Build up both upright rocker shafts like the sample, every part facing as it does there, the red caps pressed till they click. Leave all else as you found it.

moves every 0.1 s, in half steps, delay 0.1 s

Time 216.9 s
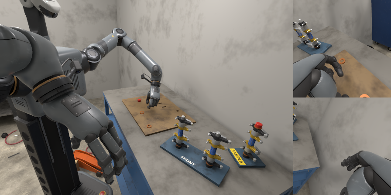C527 R476564312500600500590499456096t517487622i529606623m506607625r482607621e372542300 L506629479469595499478494597024t517482609i526428608m506456574r487459566e455530533

L490512520t500502499r500500502
L498504506502498500500
Li500498501
hold
L498502498
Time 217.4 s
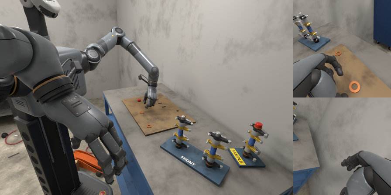C527 R476564312500600500590499456096t517487622i529606623m506607625r482607621e372542300 L503633485468595498474493596024t517481607i526426609m506456575r487460567e453529533

L488516492
L476532488
L474540486
L478540488
L488536494
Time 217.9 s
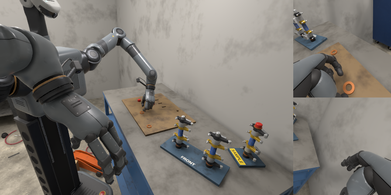C527 R476564312500600500590499456096t517487622i529606623m506607625r482607621e372542300 L499638483467595498474493596024t517481607i526426609m506456575r487460567e454530533

L496530498
L500516500
hold
hold
hold
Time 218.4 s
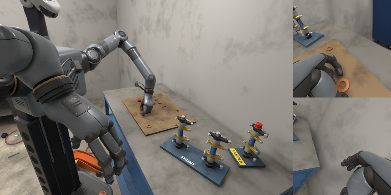C527 R476564312500600500590499456096t517487622i529606623m506607625r482607621e372542300 L498645482468595498474493596024t517481607i526426609m506456575r487460567e457533533

Lt500497500i500503500
Lt500495500i500505500
Li500505500
Li500505500
Li500505500
Lt500498500i500505500
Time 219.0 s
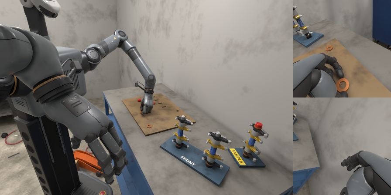C527 R476564312500600500590499456096t517487622i529606623m506607625r482607621e372542300 L498645482468595498474493596017t517477607i526431609m506456575r487460567e457533533

Lt500498500i500505500
Lt500497500i500505500
Lt500501500i500501500
Lt500498499i500502498m500500499r500500499
L500500500t501495498i500504497m500500497r500500497
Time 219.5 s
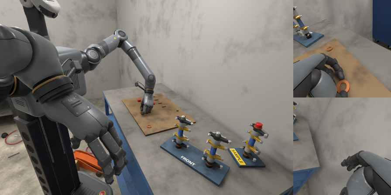C527 R476564312500600500590499456096t517487622i529606623m506607625r482607621e372542300 L498644482468595498474493596013t517476608i525437610m506456575r487460567e457533533

L500486500
L502466498i499506498m500500497r500500497
L508440490500496500500t500496498m500500497r500500497
L518422476500492500500m500500497r500500497
L535420453500484500500m500500497r500500497
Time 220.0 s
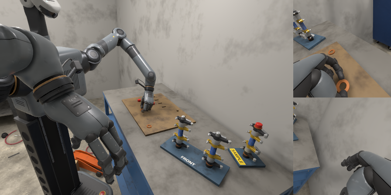C527 R476564312500600499590499456096t517487622i529606623m506607625r482607621e372542300 L498637481468595498473493596012t517474608i526435610m506456571r487460562e454529533

L555430431498476502500
L566440417498472502500m500500497r500499497
L574446411498468500500
L574448407500466500500m500500497r500499498
L572448407500466500500
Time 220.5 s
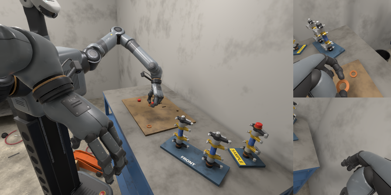C527 R476564312500600499590499456096t517487622i529606623m506607625r482607621e372542300 L513619463468594491453493588012t517474608i526435610m506456566r487459558e455528532

L574448405498466498500
L574448405498466498500m500499499r500499499e556530475
L574450407500466500500
L574452407500466500500
L574458405500464498500
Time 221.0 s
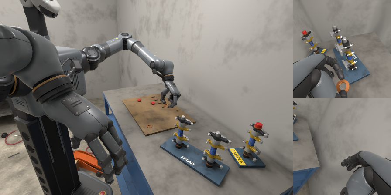C527 R476564312501600499590499456096t517487622i529606623m506607625r482607621e372542300 L533604437473594482428493569013t517474608i526435610m506455564r486458556e469537527

L576462403500464498500
L578468401500464498500
L580474401500464498500e568526409
L580482401500464500500e562518397
L578488399500464498500
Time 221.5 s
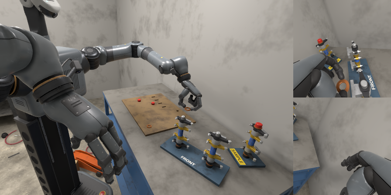C527 R476564312500600499590499456096t517487622i529606623m506607625r482607621e372542300 L554594410480594474409493542013t517474608i526435610m506455564r486457556e488546508

L576496403502464498500
L570502411502466498500
L553506431502474498500
L535506453500482498500
R500498504 L520502482
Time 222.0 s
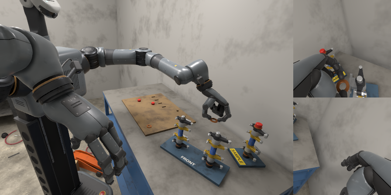C527 R476564312500600499590499456096t517487622i529606623m506607625r482607621e372542300 L573592385489595469401493513013t517474608i526435610m506455564r486457556e498550477

R500498504
hold
hold
hold
R498500498 L500502496
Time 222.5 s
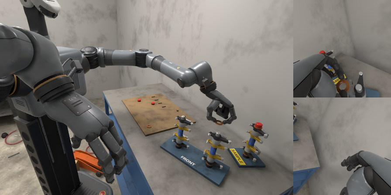C527 R476564312500600499590499456096t517487622i529606623m506607625r482607621e372542300 L576592383491594468401493509013t517474608i526435610m506455564r486457556e498551473

L496502490
L490504482
L486506474
L483508468e502496480
Re500500500 L487510470500500502500
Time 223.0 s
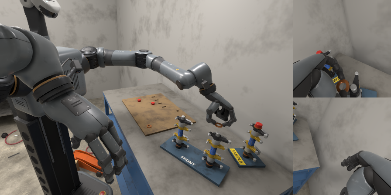C527 R476564312500600499590499456096t517487622i529606623m506607625r482607621e372542300 L574593380491594469401494509013t517474608i526435610m506455564r486457556e498551471

L496514482
L500514492
hold
hold
R500500502
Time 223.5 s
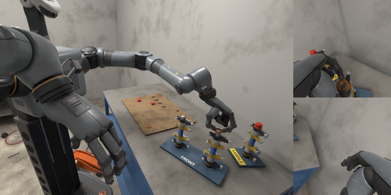C527 R476564312500600500590499456096t517487622i529606623m506607625r482607621e372542300 L573596375490594469401493509013t517474608i526435610m506455564r486457556e498553467

hold
R500500498 L500502500
L502506500t502497499
L504506500
L504506502
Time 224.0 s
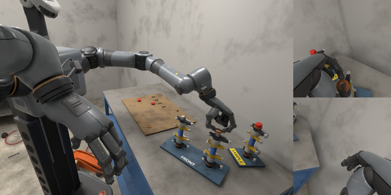C527 R476564312500600500590499456096t517487622i529606623m506607625r482607621e372542300 L573596375490594469401493509013t517474608i526435610m506455564r486457556e498553467

L504508502
L504510500
L502508500
L498508500e500496502
L498508500
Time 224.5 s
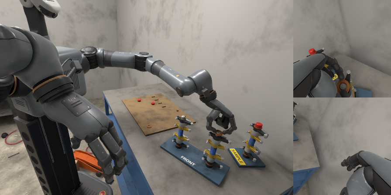C527 R476564312500600500590499456096t517487622i529606623m506607625r482607621e372542300 L574599375490594469401493510013t518475609i525436610m506455564r486457556e498554466

hold
hold
hold
L498492500
L498484500
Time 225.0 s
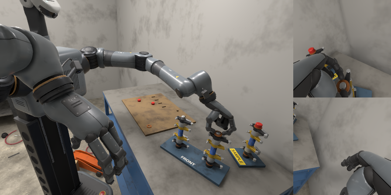C527 R476564312500600500590499456096t517487622i529606623m506607625r482607621e372542300 L574600375490594469401493509013t518475608i526436610m506455564r486457556e498553467

L500486502
hold
L502502502
L502508500
L500510498t500496498
